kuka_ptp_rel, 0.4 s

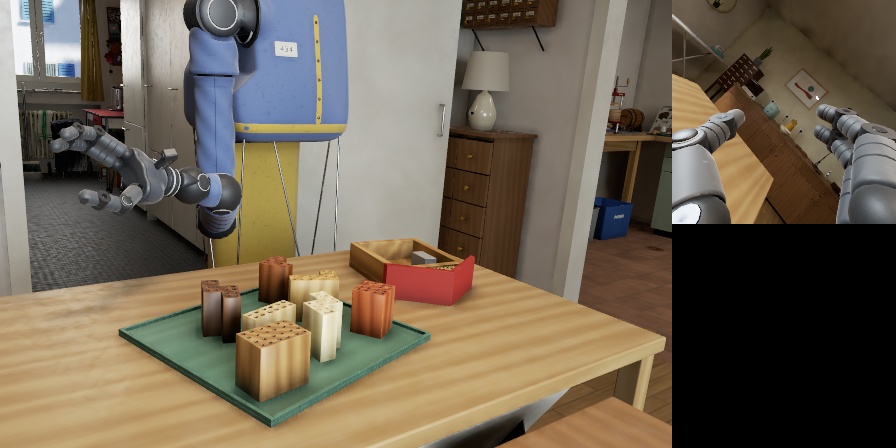R joints 1 -1 21 116 42 -4 27, 631 -695 249, 42 -88 24, -71 -15 68, 94, tips 0 -64 177, 15 53 178, -15 53 178. Torso joints 756. Camera 1643 -868 405, -80 55 -24, 55 83 5

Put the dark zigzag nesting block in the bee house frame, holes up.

PTP_REL {A1 -10.41, A2 12.40, A3 -1.35, A4 3.54, A5 -15.30, A6 -10.56, A7 -2.20}
GRIP(73.2)
SET_thumb({thumb_x 0.0, thumb_y 11.9, thumb_z 0.1})
SET_index({index_x 0.0, index_y -1.6, index_z 0.0})
SET_middle({middle_x 0.0, middle_y -1.6, middle_z 0.0})
